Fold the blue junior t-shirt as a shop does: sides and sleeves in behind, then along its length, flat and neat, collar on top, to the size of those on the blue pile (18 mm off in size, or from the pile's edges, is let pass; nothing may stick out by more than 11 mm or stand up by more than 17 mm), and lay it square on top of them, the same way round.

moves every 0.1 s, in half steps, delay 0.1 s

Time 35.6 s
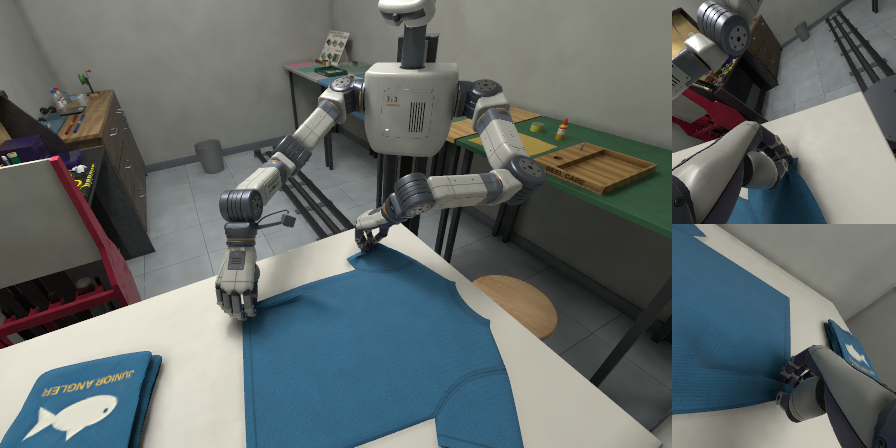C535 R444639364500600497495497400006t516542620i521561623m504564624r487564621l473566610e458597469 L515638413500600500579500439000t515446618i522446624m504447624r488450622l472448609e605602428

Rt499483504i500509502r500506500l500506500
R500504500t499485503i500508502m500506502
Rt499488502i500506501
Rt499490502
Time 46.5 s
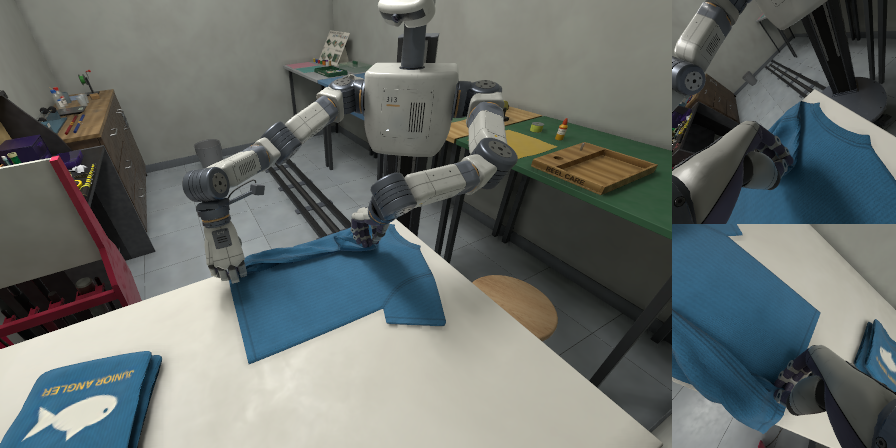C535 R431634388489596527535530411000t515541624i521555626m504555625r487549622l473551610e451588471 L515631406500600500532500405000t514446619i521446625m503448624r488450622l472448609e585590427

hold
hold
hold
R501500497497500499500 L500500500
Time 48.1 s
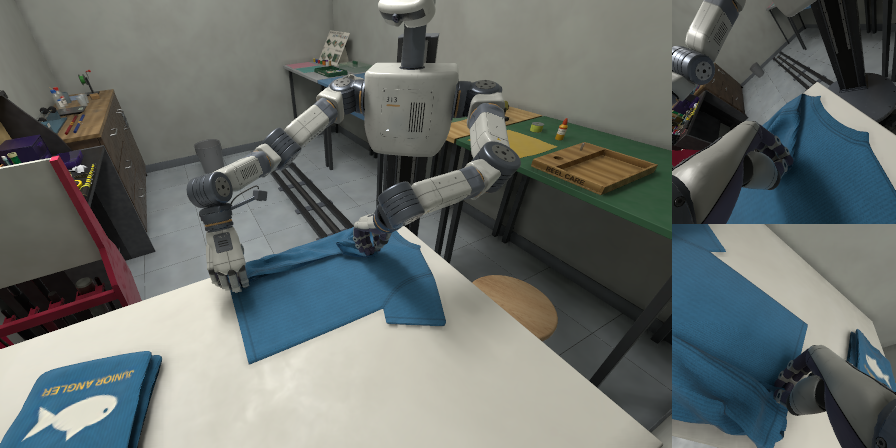C535 R435636380496599511533511406000t515540624i521555626m504555625r487549622l473551610e450593473 L516635404500600500542500409000t514446619i521446625m503447624r488450622l472448609e587592427

R503500494t500496500i500503500m500503500r500507500l500507500 L503500496t502504501i500503498m501498500r500492500l499494500
R503500494t500493500i500505500m500506500r500511500l500510500 L503500494t501519505i500494500m501493501l500491500
R503500494m500505500l500509500 L503500494t500522506i498494501m500492502r500491500
R503500494t500493500i500506500m500506501r500508500l499509500 L503500494t500526506i499492501m500488502r500492500l501492500
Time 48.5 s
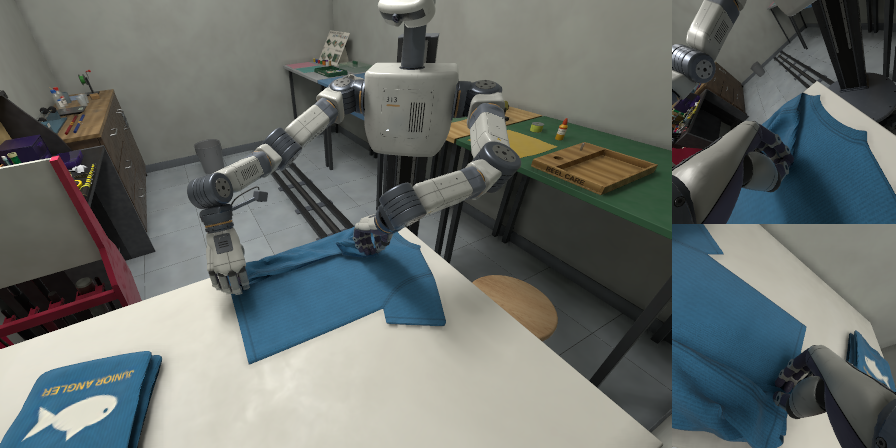C535 R435636379497599510533510406008t515536624i521558626m504559625r487557621l473558610e451593473 L517635403500600500543500410000t515454621i522443624m504444624r488444622l472441609e587592427

R503500494t500495500r500506500l500507500 L502500495t500513503i499494501m500493501r500492500l500493500
R503500494t500494500i500505500m500505500r500506500l500506500 L503500494t500506500i499494500m500495500r500494500l500493500
R502500495i500504500m500504500l501504500 L503498494t500502500i500495500m500497500r500495500l500494500
R502492495498502501500t500494500i500507500m500507500r500506500l500506500 L504492495500496500500t500504500i500494500m500495500r500494500l500494500
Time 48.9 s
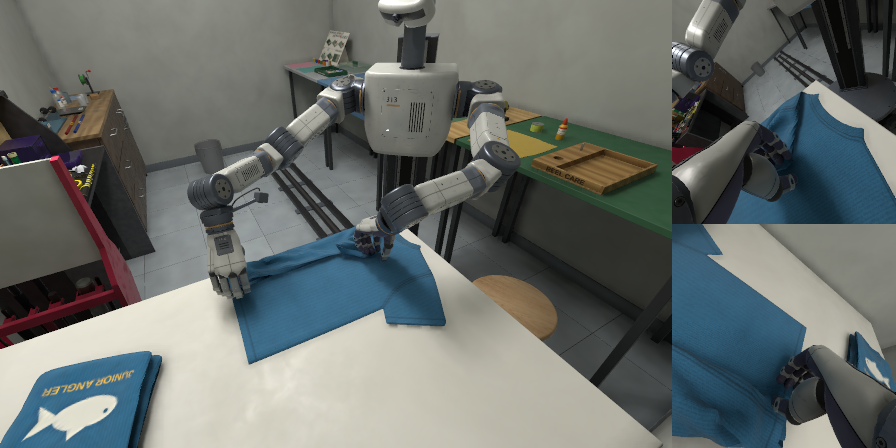C535 R436636378497599510533510406020t515529624i521564626m504564625r487565621l472567610e452592471 L518635402500600500543500410022t515472625i521436625m504435625r488435622l472433609e587592427

R503486494497504499500t500495500i500505500 L506484494500490500500t500504500
R503476494495506498500 L510476492500484500500
R505470493495508498500 L512466489500480500500e533486493
R506462490492510498500 L514460488500478500500e534480490
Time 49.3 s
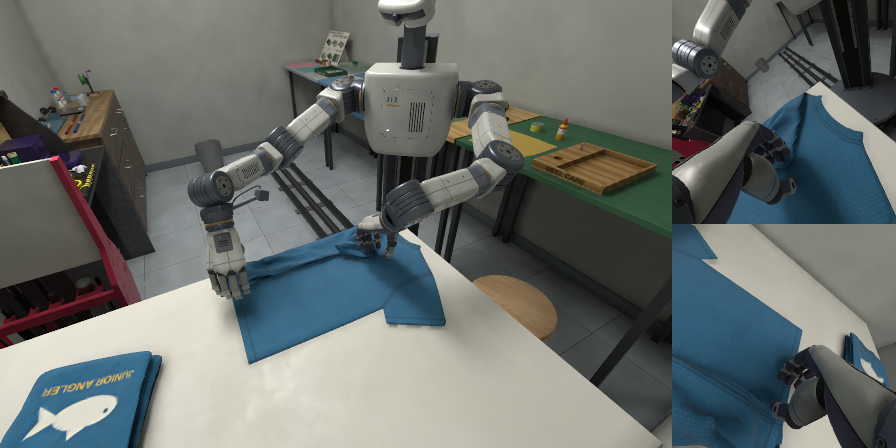C535 R437633376498600508531508405031t515524624i521570626m504570626r487570622l472572610e452592471 L519632400500600500549500413031t515476625i521430626m504430625r488430622l472428609e589591427

R506462490492510498500 L514456488500476500500
R505462488492510498500 L515460489500476500500
R506464490492510498500 L513462490500478500500
R504470491 L511468491500482500500
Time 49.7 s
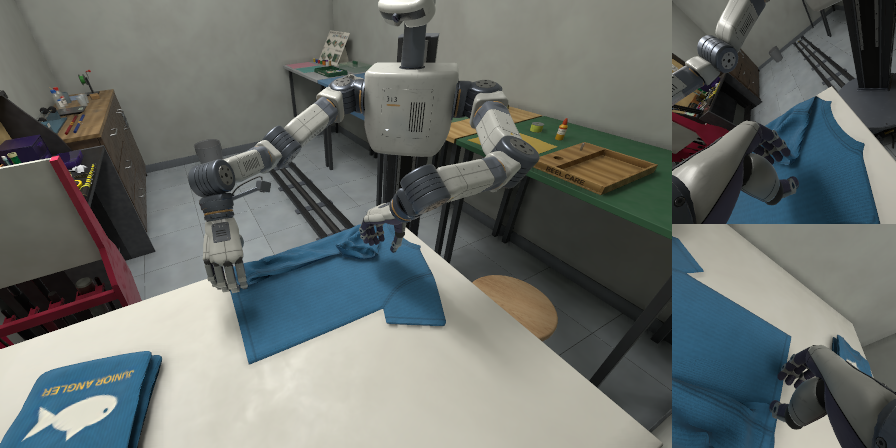C535 R438626374499600503524503403031t515524624i521570626m504570626r487570622l472572610e450592473 L521624398500600500562500421031t515476625i521430626m504430625r488429622l472428609e595588425

R503478494495506498500 L508476493500488500500
R501488497 L504486495500492500500
hold
R500500500
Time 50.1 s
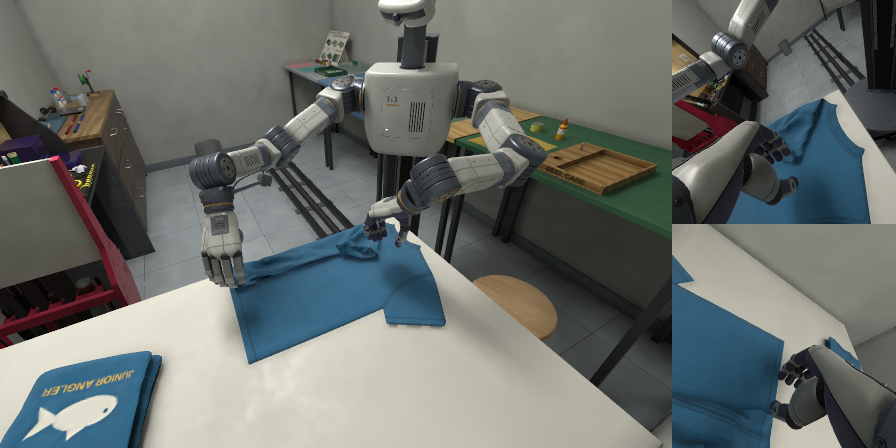C535 R438622373500600500521500402031t515524624i521570626m504570626r487570622l472572610e450592473 L523620397500600500567500426031t515476625i521430626m504430625r488429622l472428609e599586424

hold
hold
L496500505502488499500t500493500i500511500m500511500r500511500l500511500
L491500509501478497500
L489500513503468496500t500493500i500507500m500506500r500505500l500505500
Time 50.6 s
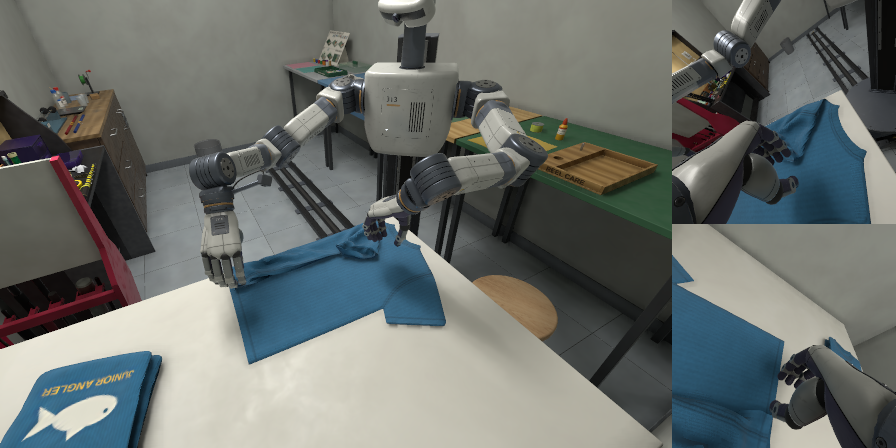C535 R438622373500600500521500402031t515524624i521570626m504570626r487570622l472572610e450592473 L522620397501600500571500429023t515474625i521435626m504435626r488434622l472433609e599587424

L487500514503466496500t500495500i500504500m500504500r500504500l501503500
L485500515503464496500t500495500m500502500r500502500
L485500515502464495500t500496499i500504499m500503499
L485500515502462495500i500501499m500501499l500501500
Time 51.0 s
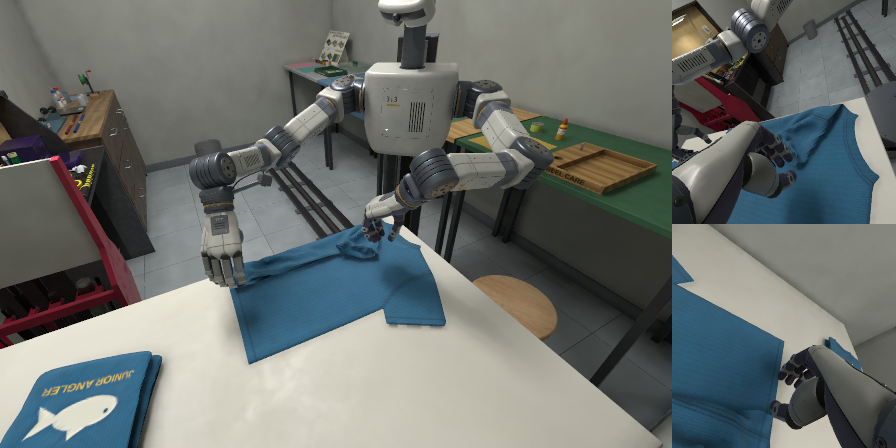C535 R438622373500600500521500402031t515524624i521570626m504570626r487570622l472572610e450592473 L520620400503600502584498446010t515467625i521441626m504441626r488440622l473438609e603588424

L485500515502462495500t500499500
L484500516501462497500e520496498
L485500515503462496500
L484500516502460495500
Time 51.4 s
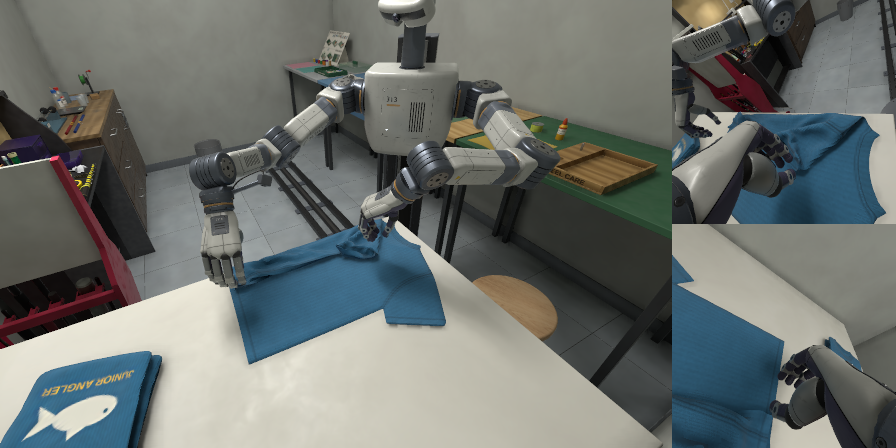C535 R438622373500600500521500402031t515524624i521570626m504570626r487570622l472572610e450592473 L517620403506600504595496468008t515465624i521442625m504442625r488441622l473439609e607589424

L484500516502460495500
L483500514502458495500
L484500516502458495500
L484502516502458495500
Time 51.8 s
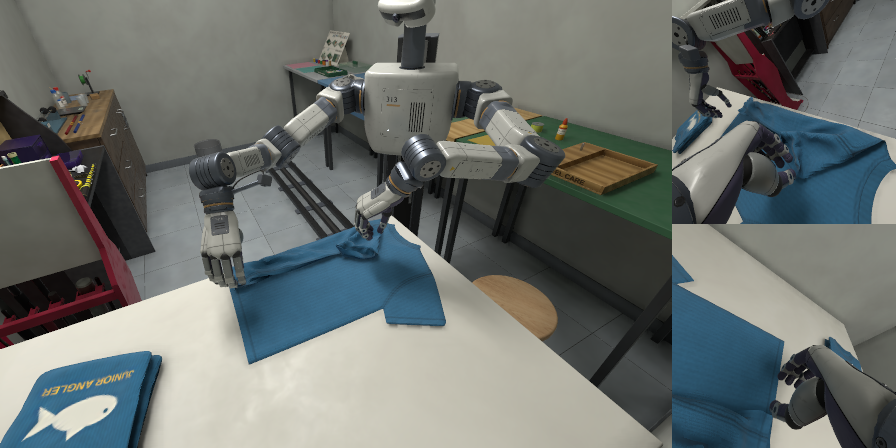C535 R438622373500600500521500402031t515524624i521570626m504570626r487570622l472572610e450592473 L514620406508599507600492494008t515465625i521442625m504442625r488441622l473439609e609588424

Rt500507500i500493500m500493500r500494500l500494500 L482502517502458495500
R497500504t501506499i500497499m500498499r500493500 L483502514502458495500
R498500508503498501500t502520495i500490497m500494498r500493500l500494500 L482502517502458495500e492484498
R496502514t500504500i500494500m500494500r500495500l500494500 L482502517503458496500e492482498
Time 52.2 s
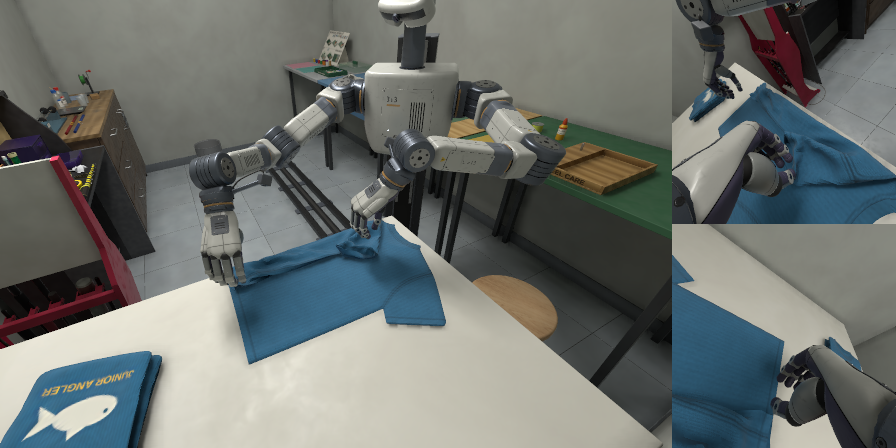C535 R438622373500600500521500402022t515529624i521565625m504566625r487565622l472567610e450592473 L511620409510599511597488521008t515465625i521442625m504442625r488441622l473439609e609586424

R497502515503496501500i500498501m500496501r500495500l500495500 L482502517503458496500
R497504520503496501500t499496503i500500502m500497501e482506512 L483504514503456494500
R496504521503496501500t500499501i500499500 L483504514503456494500
R495504524505496502500t502519493i499489496m500494497 L481504515502456495500
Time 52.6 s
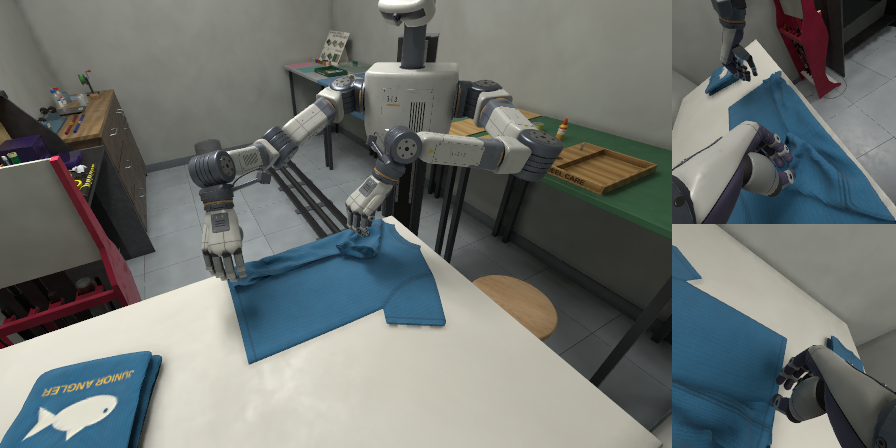C535 R438622377499600502523502403014t515533625i521562626m504562626r487559622l472562610e448593475 L508621412509598515587485547008t515465625i521442625m504442625r488441622l473439609e607583424

R495504524t500502499i500498499m500499499 L483506514502458495500
R495504524505496502500t501513496i500493498m500496499 L482506512502458495500
R496508525504496500500t502517492i500491496m500495498 L482506512502458495500
R496510525505496502500t503524488i499487495m500493497 L482506512502458495500
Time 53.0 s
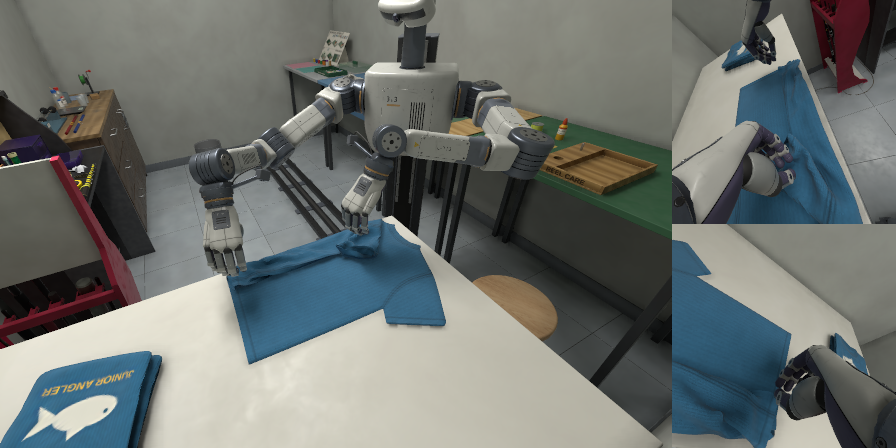C535 R436623381498600505525505403000t516543622i521555624m504558624r487559622l472562610e445595478 L504622415508598519570481569008t515465625i521442625m504442625r488441622l473439609e602582424

R494510526505496502500t499490504i500504502m500502502 L484508511502460495500
R495510524505496502500t500487505m500504503 L484510511503460494500
R496512525504496500500t500487504 L484512509502460495500
R497514523504496500500t500494501 L485514506502462495500e460494506
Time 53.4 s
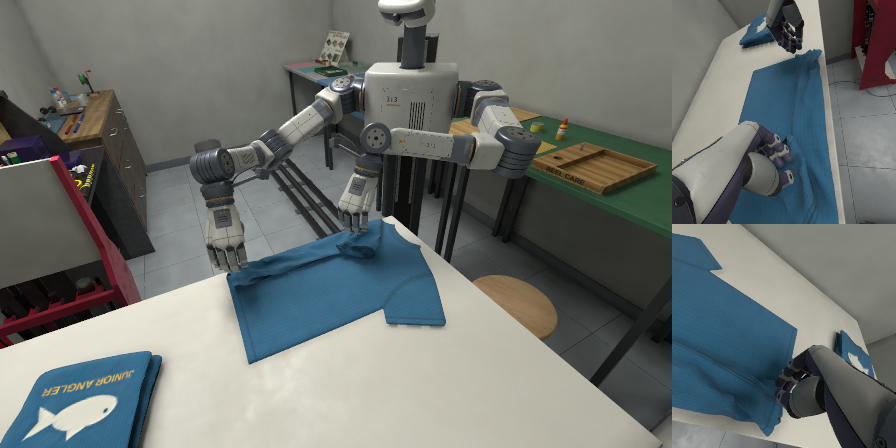C535 R436625386497600508528508404004t515539624i521558625m504558625r487559622l472562610e442597481 L501623417506597522549478584008t515465625i521442625m504442625r488441622l473439609e595581424

R496514521505496502500 L487514505502462495500e464492506
R497514520505494502500 L488514502502462495500
R497514520 L488516502502464495500
R497512515503496501500 L490516499502464495500
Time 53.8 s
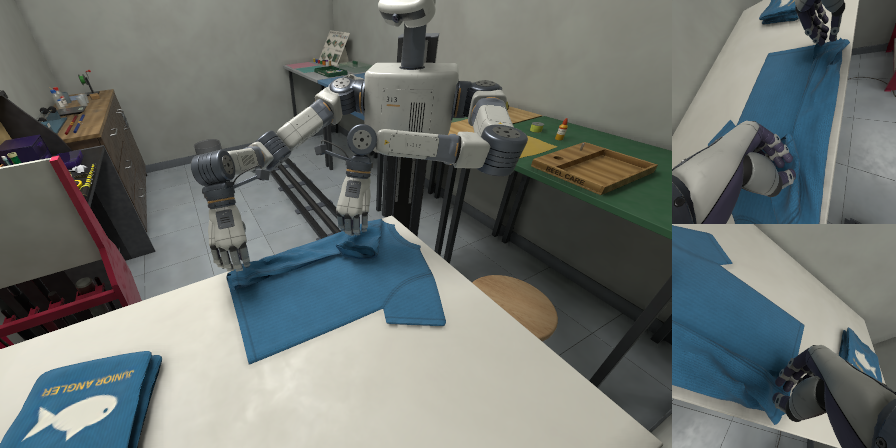C535 R435628390496599511531512406008t515535624i521558626m504558625r487559622l472562610e441599483 L499626418504597524526476594008t515465625i521442625m504442625r488441622l473439609e588580425

R498512513503498501500 L492518498502468495500
R500512512503498501500 L493518495503474496500
R500510509503498501500 L493518492501484497500
R500512504 L495520487
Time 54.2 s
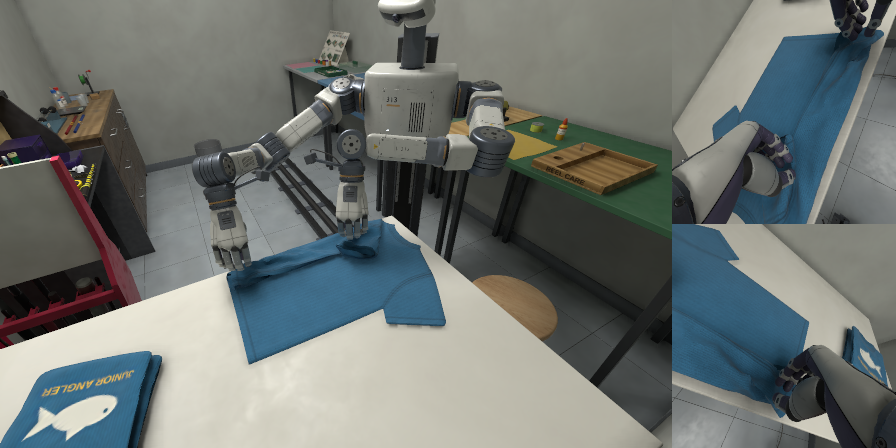C535 R435630393496599512532513406008t515535624i521558626m504558625r487559622l472562610e439600485 L497629418502597526507474596008t515465625i521442625m504442625r488441622l473439609e582582427

R502514499 L496522481
R503516494 L498520476500500500500
R506514490 L499518473
R506512490 L501514472
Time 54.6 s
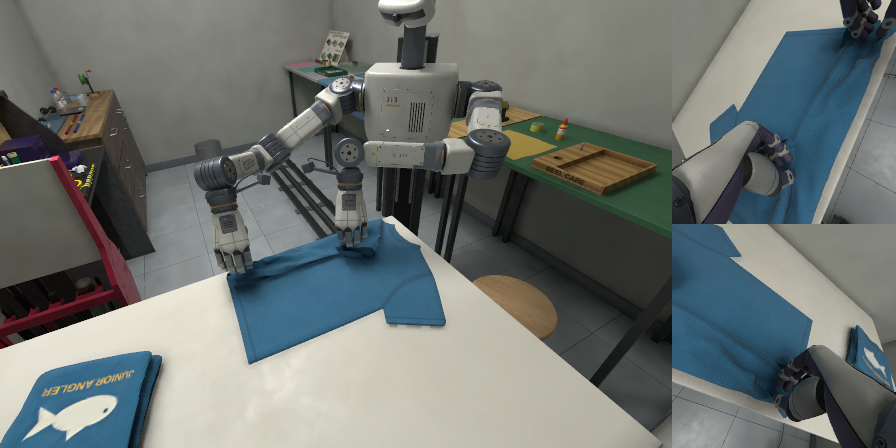C535 R435633392495599513533514406008t515535624i521558626m504558625r487559622l472562610e440601486 L496633414502597526505474596008t515465625i521442625m504442625r488441622l473439609e580583428

R506510490 L501512472
R504508491 L502508471
R505508488 L502506471
R505508488 L504504470
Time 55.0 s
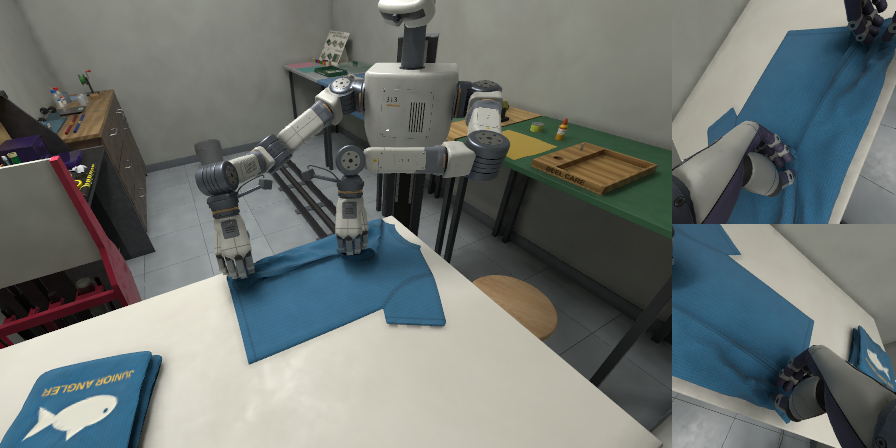C535 R436634391495599513533514406008t515535624i521558626m504558625r487559622l472562610e441602484 L496635409502597526505474596008t515465625i521442625m504442625r488441622l473439609e580584428

R506508490 L505504472
R505506493 L504504475
R503506494 L503502480
R502504495 L502502487
